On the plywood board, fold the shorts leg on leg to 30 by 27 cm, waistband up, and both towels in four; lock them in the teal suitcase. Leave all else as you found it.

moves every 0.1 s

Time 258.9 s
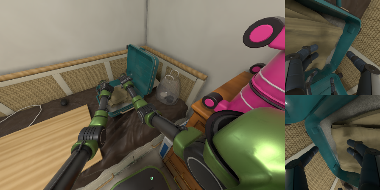C545 R443648450473582550515555418073t500455645i512545647m488545646e503618331 L410646426484580558441445559073t500545645i512456647m488456647e435617297 E476544

R509452481495502497500 L503456478492504500500
R512454478494504496500 L503456474492504500500
R514455474493505496500 L503458469491504500500
R517456470492506495500 L503458464490504499500
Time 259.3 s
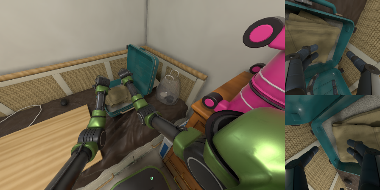C545 R447634444477586546514550414073t500455645i512545647m488545646e503619330 L411633418486585552443451566073t500545645i512456647m488456647e435619295 E476544

R520457466492506495500 L504460459490504499500
R522459463492506495500 L505462455490504499500
R524463460492506495500 L506466452490504500500
R525467459492506495500 L506469451490504500500
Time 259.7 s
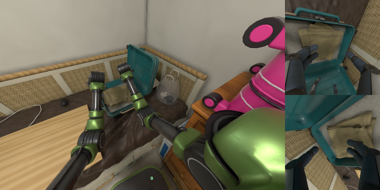C545 R453622434484590540511542410073t500455645i512545647m488545646e502620329 L413622407489589544445457572073t500545645i512456647m488456647e434622294 E476544

R525472459493505495500 L506473451491503500500
R525476461493505495500 L505476452492503499500
R523481463494504496500 L505481455492502499500
R520484467495504497500 L504485460493502500500
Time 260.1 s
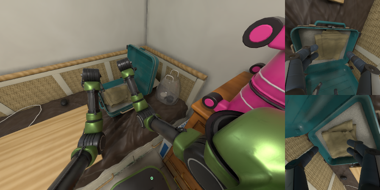C545 R462613420491594534508534406073t500455645i512545647m488545646e502622328 L415613389491593535449465579073t500545645i512456647m488456647e434624292 E476544

R514490477 L503490472495501500500
R508494487498501498500
R503498495
R501499498499500499500
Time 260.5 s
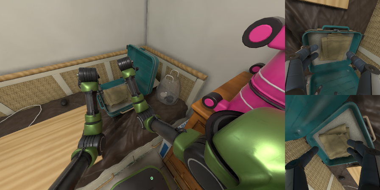C545 R465610414494595531507532405073t500455645i512545647m488545646e502623327 L415611383491595531450469580073t500545645i512456647m488456647e434625291 E476544

L500499499
R500499499
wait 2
R499500501 L500500500
hold
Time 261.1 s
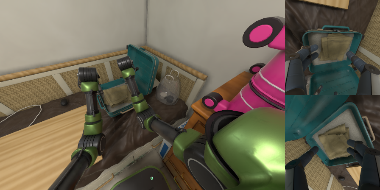C545 R465610414494595531507531405073t500455645i512545647m488545646e502623327 L415610382491595531449469580073t500545645i512456647m488456647e434625291 E476544

hold
hold
hold
E509501
E532503
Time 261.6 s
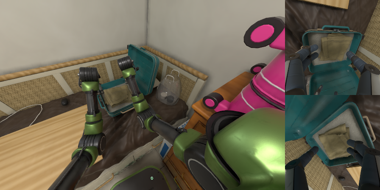C545 R466611415494595531506531405073t500455645i512545647m488545646e502623327 L416611383491595531450469581073t500545645i512456647m488456647e435625291 E477544

E566507
E597510
E615512
E614512
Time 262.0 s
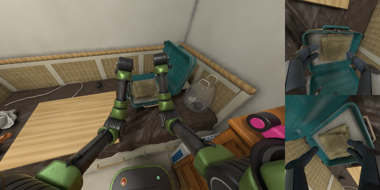C546 R536606411504595531475531408073t500455645i512545647m488545646e541618317 L478606398502595532479469593073t500545645i512456647m488456647e466621305 E499546

L500499499 E593510
E558506
hold
hold
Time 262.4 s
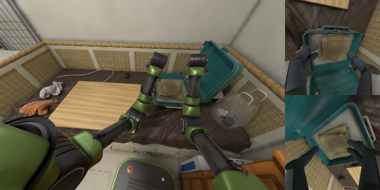C548 R588609394514595528448531421073t500455645i512545647m488545646e564621303 L529609399512595530509469595073t500545645i512456647m488456647e489623315 E514548

hold
hold
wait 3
B500504501
B499511502
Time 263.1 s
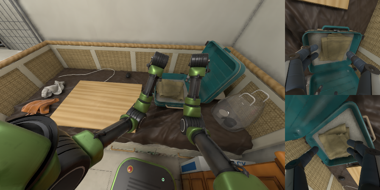C548 R589609393514595528447531421073t500455645i512545647m488545646e564621302 L530609399512595530510469595073t500545645i512456647m488456647e489623315 E514548

B498520503
B497528503
B496535505
B495542506
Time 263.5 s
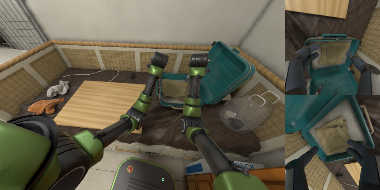C547 R591609395514595528446531422073t500455645i512545647m488545646e565621303 L532609400512595530510469594073t500545645i512456647m488456647e490623317 E514548

B495548507
B494554508
B494559509
B493564509
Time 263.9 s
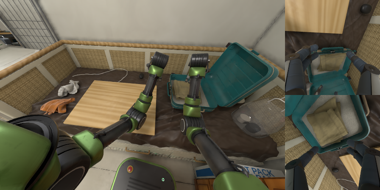C548 R588612397514595528446531421073t500455645i512545647m488545646e566624305 L530612403512595530510469595073t500545645i512456647m488456647e491626319 E514548

B493567510
B492570511
B492573511
B492575510
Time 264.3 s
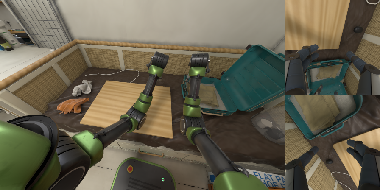C548 R586609395514595528447531421073t500455645i512545647m488545646e565621303 L527609401512595530510469595073t500545645i512456647m488456647e490624316 E514548

B492575511
B491574511
B491573511
B492571510
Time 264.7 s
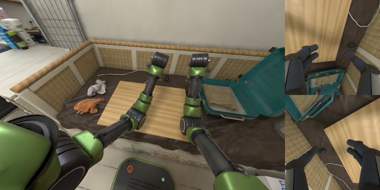C548 R584607398514595528447531421073t500455645i512545647m488545646e564619305 L526607403512595530510469595073t500545645i512456647m488456647e489622319 E514548

B493568510
B493564510
B494560509
B494555508
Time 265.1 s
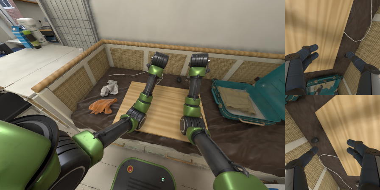C547 R586610398514595528447531421073t500455645i512545647m488545646e564622306 L527610404512595530509469595073t500545645i512456647m488456647e489624319 E514548

L501499499 B495549507
B495542506
R501499499 B496536505
B497529504
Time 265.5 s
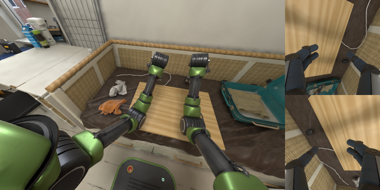C549 R588613392514595528448531420073t500455645i512545647m488545646e564626300 L529614397512595530508469595073t500545645i512456647m488456647e489628313 E514548

B498521504
B499513502
hold
hold
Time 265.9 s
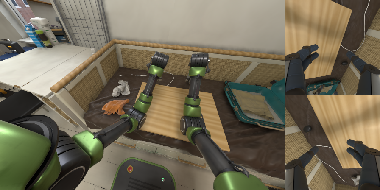C549 R590612392514595528447531421073t500455645i512545647m488545646e566624301 L531612398512595530509469595073t500545645i512456647m488456647e490626314 E514548

hold
hold
hold
hold
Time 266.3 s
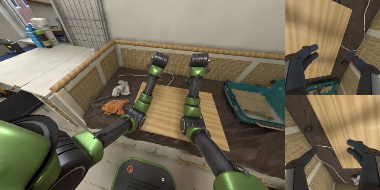C549 R589612392514595528447531421073t500455645i512545647m488545646e565624301 L531612398512595530509469595073t500545645i512456647m488456647e490626314 E514548

L489499499500498500500t500495500i500505500m500505500
L479498498499496501500
L467498498499494501500t500495500i500505500m500505500
L461497497499493501500t500497500
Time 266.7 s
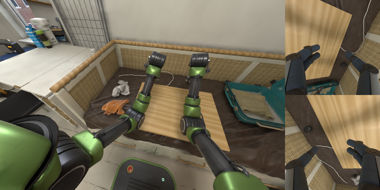C549 R589612392514595528447531421073t500455645i512545647m488545646e565624301 L524612397510595530505470595063t500541645i512460647m488460647e488627314 E514548

L456497497499492502500t500488498i500509499m500509499
L453497496498492502500t500496500i500503500m500503500
L450497496498491502500t500501500i500501500m500500501
L447498495498490502500t500505501i500497500m500497500
